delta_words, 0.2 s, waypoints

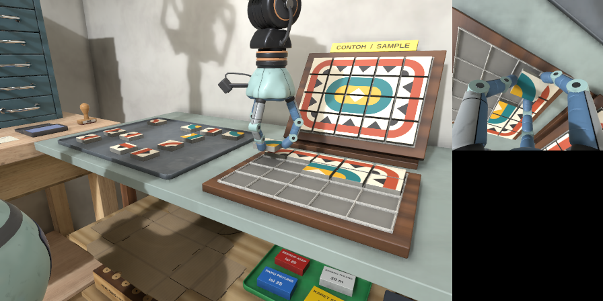R 86 168 563, 0 100 1, 59 0 81, 47, tips 0 -27 145, 30 16 146, -29 16 146. Base. Camera 229, 0 31 95, 100 1 0

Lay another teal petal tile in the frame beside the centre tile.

R right 23 down 6 near 25 tipaway 0 close 15t500515494i469489486m531488487 B500500500
